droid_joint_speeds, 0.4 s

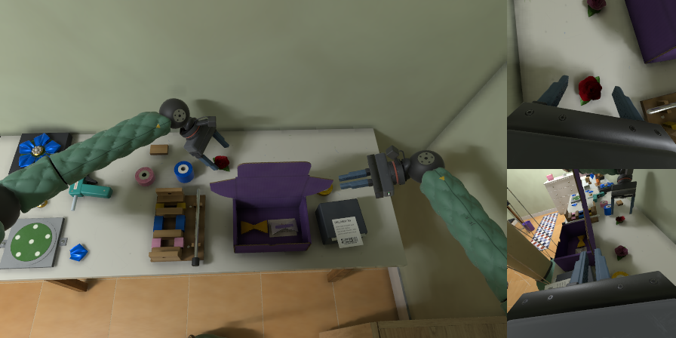R joints 38 56 -56 89 -46 74 -97, 700 -301 956, -23 90 -38, 97 25 0, 13. L joints 40 33 -57 85 -94 67 -66, 774 84 832, -9 -62 -78, -99 14 1, 82. Torso joints 850. Base. Camera 248 -122 1786, 46 8 -88, 21 -98 2

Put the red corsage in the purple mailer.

[0.00, 0.00, 0.00, 0.00, 0.00, 0.00, 0.00, 0.88, -0.04, -0.07, -0.03, -0.12, -0.03, -0.07, -0.10, 0.26, 0.000, 0.000, 0.000, 0.000]
